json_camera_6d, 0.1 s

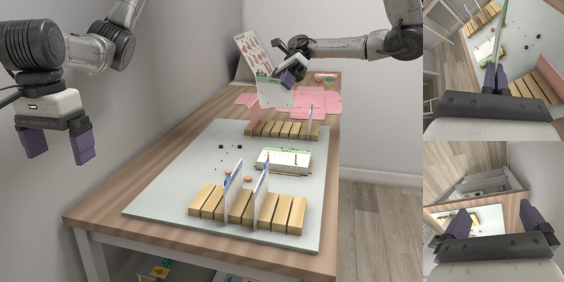R -256 17 544, 6 91 40, -94 -9 34, 94. L 233 -178 1018, -40 78 -48, -49 25 83, 3. Base. Camera 1224, -6 -91 -40
{"right": {"position": [-0.256, 0.017, 0.544], "rotation": [-0.343, 0.394, -0.853, -0.938, -0.090, 0.336], "gripper": 0.094}, "left": {"position": [0.233, -0.178, 1.018], "rotation": [-0.772, -0.569, -0.282, -0.491, 0.253, 0.833], "gripper": 0.003}, "base": [0.000, 0.000, 0.000]}

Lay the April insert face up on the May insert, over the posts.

{"right": {"position": [-0.256, 0.017, 0.544], "rotation": [-0.343, 0.394, -0.852, -0.938, -0.090, 0.336], "gripper": 0.094}, "left": {"position": [0.235, -0.167, 0.983], "rotation": [-0.795, -0.594, -0.123, -0.385, 0.337, 0.859], "gripper": 0.000}, "base": [0.000, 0.000, 0.000]}
